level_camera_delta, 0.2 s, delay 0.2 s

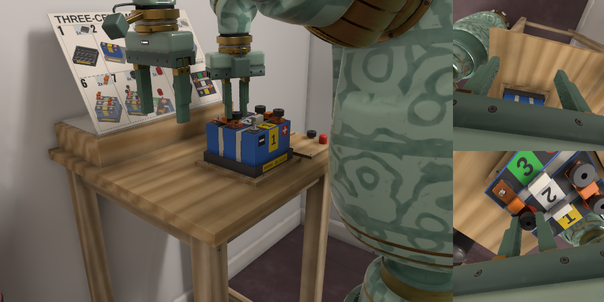R 15 204 748, 1 100 0, 95 -1 30, 22. L -103 152 576, 1 100 -1, -74 1 67, 80. Base. Camera 336, -1 36 93, 100 2 0

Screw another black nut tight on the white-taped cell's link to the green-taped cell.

R500501500501605501478 L500500500 B500500500
